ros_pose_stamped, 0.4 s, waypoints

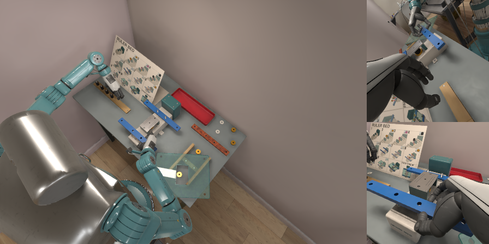R 378 -21 100, 8 60 -79, 99 -11 2, 16, tips 19 25 108, 17 66 109, 6 45 62. L 519 254 135, 0 0 -100, 20 98 0, 34, tips 15 -22 124, 24 -72 125, 6 -72 125. Base. Camera 111 -334 1120, 41 16 -90, 49 -87 7
right_pose: {position: {x: 0.3782, y: -0.0212, z: 0.1002}, orientation: {x: -0.704, y: -0.633, z: -0.245, w: 0.208}}
right_gripper: {position: 0.0156}
right_thumb: {thumb_x: 0.0193, thumb_y: 0.0251, thumb_z: 0.1077}
right_index: {index_x: 0.0171, index_y: 0.0659, index_z: 0.1089}
right_middle: {middle_x: 0.0063, middle_y: 0.0454, middle_z: 0.0625}
left_pose: {position: {x: 0.5188, y: 0.2538, z: 0.1354}, orientation: {x: -0.101, y: -0.995, z: 0.000, w: 0.002}}
left_gripper: {position: 0.0344}
left_thumb: {thumb_x: 0.0149, thumb_y: -0.0224, thumb_z: 0.1239}
left_index: {index_x: 0.0238, index_y: -0.0717, index_z: 0.1254}
left_middle: {middle_x: 0.0063, middle_y: -0.0718, middle_z: 0.1250}
base: {forward: 0.0000, left: 0.0000, turn_left: 0.000}

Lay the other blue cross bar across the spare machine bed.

right_pose: {position: {x: 0.3780, y: -0.0217, z: 0.0905}, orientation: {x: -0.699, y: -0.637, z: -0.249, w: 0.207}}
right_gripper: {position: 0.0007}
right_thumb: {thumb_x: 0.0196, thumb_y: 0.0470, thumb_z: 0.0956}
right_index: {index_x: 0.0222, index_y: 0.0439, index_z: 0.0957}
right_middle: {middle_x: 0.0063, middle_y: 0.0453, middle_z: 0.0626}
left_pose: {position: {x: 0.5187, y: 0.2538, z: 0.1355}, orientation: {x: -0.101, y: -0.995, z: 0.000, w: 0.002}}
left_gripper: {position: 0.0350}
left_thumb: {thumb_x: 0.0150, thumb_y: -0.0223, thumb_z: 0.1239}
left_index: {index_x: 0.0235, index_y: -0.0722, index_z: 0.1247}
left_middle: {middle_x: 0.0062, middle_y: -0.0719, middle_z: 0.1250}
